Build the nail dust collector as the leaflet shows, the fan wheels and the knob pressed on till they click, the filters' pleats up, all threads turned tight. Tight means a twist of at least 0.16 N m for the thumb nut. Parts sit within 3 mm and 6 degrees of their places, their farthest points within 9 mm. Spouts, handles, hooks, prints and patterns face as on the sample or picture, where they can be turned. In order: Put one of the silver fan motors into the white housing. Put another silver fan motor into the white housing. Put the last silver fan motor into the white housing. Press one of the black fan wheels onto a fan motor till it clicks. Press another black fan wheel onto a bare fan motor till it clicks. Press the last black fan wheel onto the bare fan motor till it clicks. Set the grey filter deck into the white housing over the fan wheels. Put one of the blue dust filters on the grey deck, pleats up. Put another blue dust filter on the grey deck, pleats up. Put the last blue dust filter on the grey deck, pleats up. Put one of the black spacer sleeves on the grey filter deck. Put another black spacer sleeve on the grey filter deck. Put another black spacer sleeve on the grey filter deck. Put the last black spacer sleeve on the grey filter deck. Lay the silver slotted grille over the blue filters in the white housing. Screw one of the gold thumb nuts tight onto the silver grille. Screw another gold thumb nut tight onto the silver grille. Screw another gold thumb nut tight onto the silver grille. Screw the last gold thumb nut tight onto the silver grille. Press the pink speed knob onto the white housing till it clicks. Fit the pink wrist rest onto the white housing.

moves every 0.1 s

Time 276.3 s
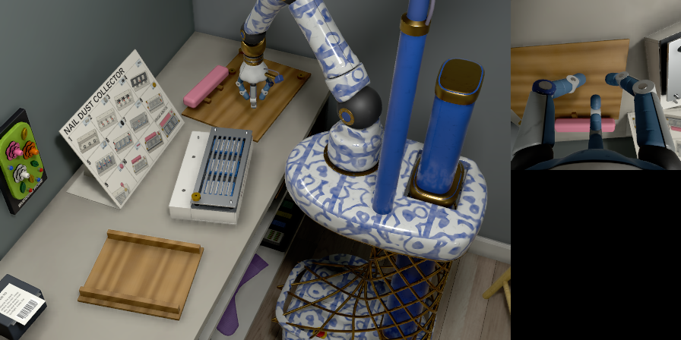C544 R499836671500600500412500453036t500474646i522512647m477513646e525711626

R536504552500492500500
R537503552501493500500
R537503551501493499500
R537503552501493499500e517520527
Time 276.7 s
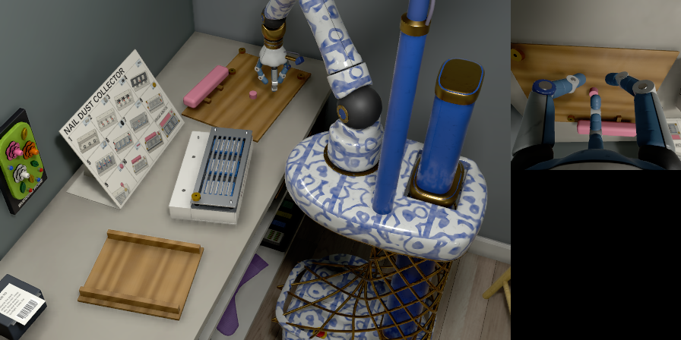C544 R514838694500600499418500443036t500474646i522512647m477513646e534717640

R536504552501493500500e517523527
R535506550501494500500
R534508547501494500500
R529511541501495500500
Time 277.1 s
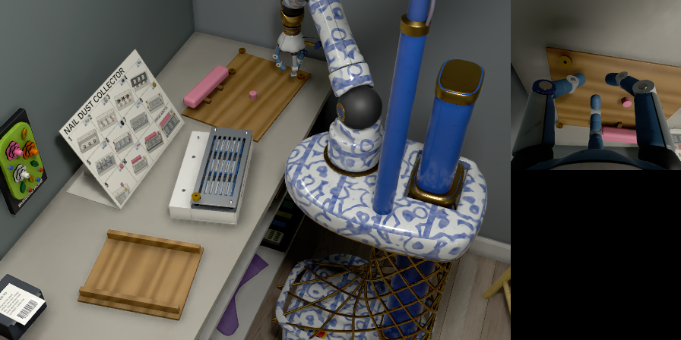C544 R529841715500600499424499435036t500474646i522512647m477513646e542728652

R522515533501496500500
R515517523501497499500
R509517514501498499500
R504513506501499500500
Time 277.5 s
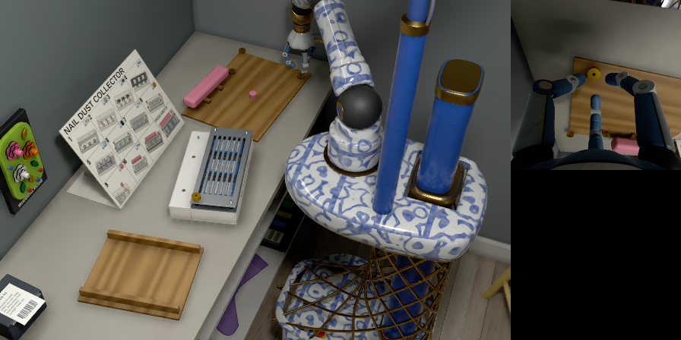C544 R536847726500600499427500432036t500474646i522512647m477513646e546739659

hold
hold
R499500500
hold
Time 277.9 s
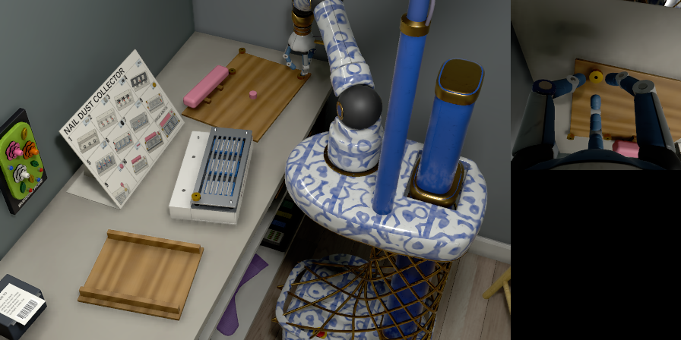C544 R536849727500600500427500431036t500474646i522512647m477513646e547740659

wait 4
R500501499
hold
hold
hold
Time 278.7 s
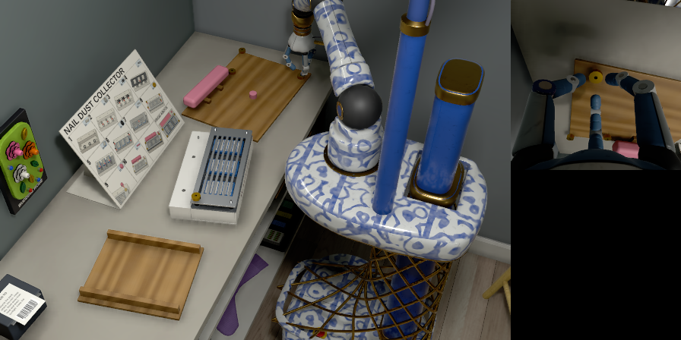C544 R536849726500600500427500431036t500474646i522512647m477513646e547740659

R500504500500496500500
R501509499500493500500
R501512499500494500500
R500512499500496500500
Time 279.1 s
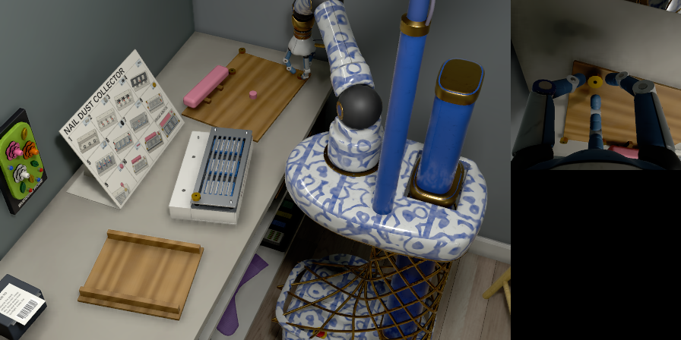C544 R537853726500600500432500427036t500474646i522512647m477513646e547742660

R500510500
R500508500500499500500
R500506500
R500503500
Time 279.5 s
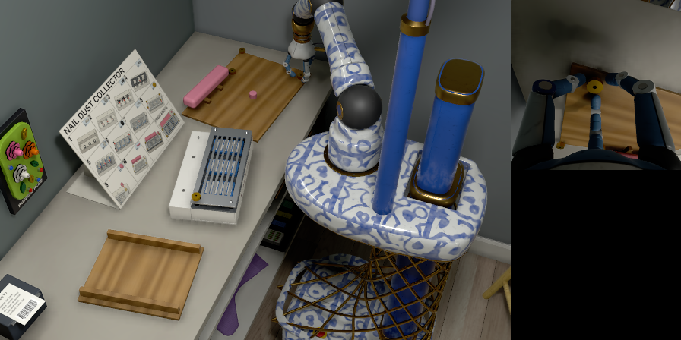C544 R536857726500600500434500425036t500474646i522512647m477513646e547745661

hold
R500500500
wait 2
Rt500505500i495498500m505498500
Rt500510500i490495500m509495500
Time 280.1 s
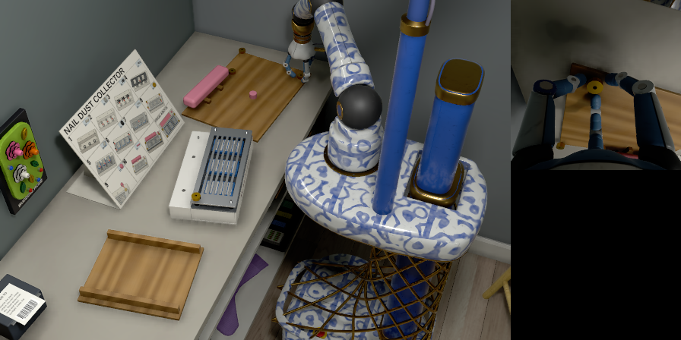C544 R536857726500600500434500425032t500476646i520511647m479512647e547745661

Rt500511500i490495500m510495500
Rt500501500i497498499m503499499
Rt500505497i492495495m508496496
Rt500510495i486492491m514492492
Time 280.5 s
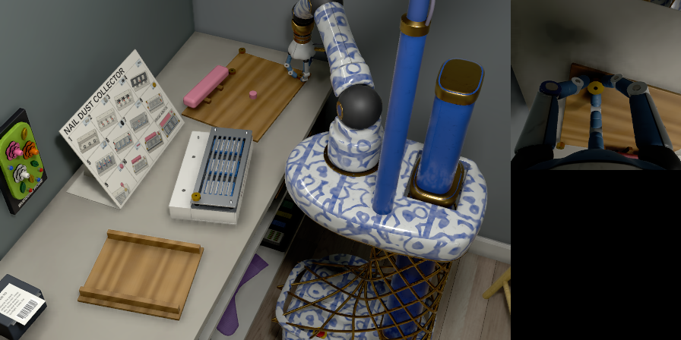C544 R536857726500600500434500425021t500481646i515508646m484509646e547745661

Rt500513494i484491491m516491491
hold
R500495500t500511495i485492492
R500487498500499500500i485493492
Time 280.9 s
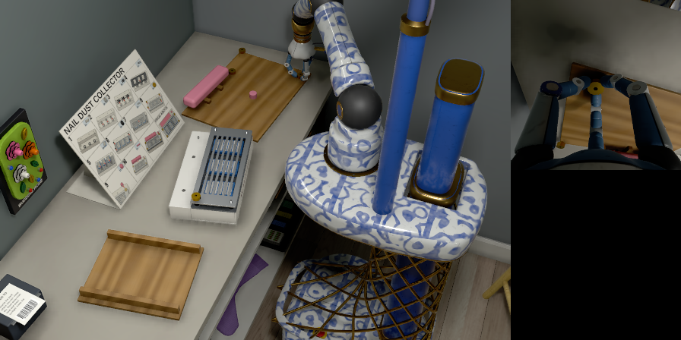C544 R536855726500600500434500425019t500482646i515508646m484509646e547744661

R497481488500495500500m515490492
R491479473500490500500
R485481458499485500500
R481485447499482499500
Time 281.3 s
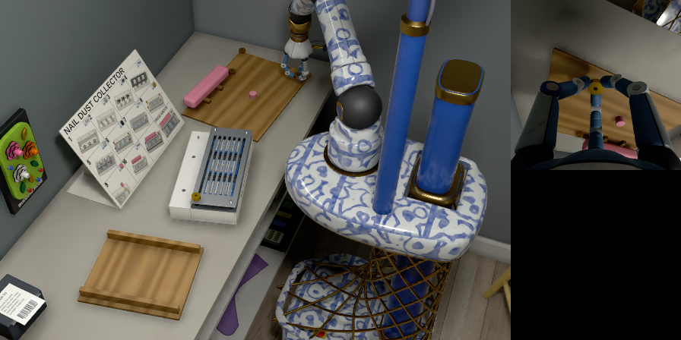C544 R532847713500600500447500415019t500482646i515508646m484509646e547732655

R480488441499479499500
R478489439499477500500
R479491439499477500500e492469472
R478492439499476500500e491472472
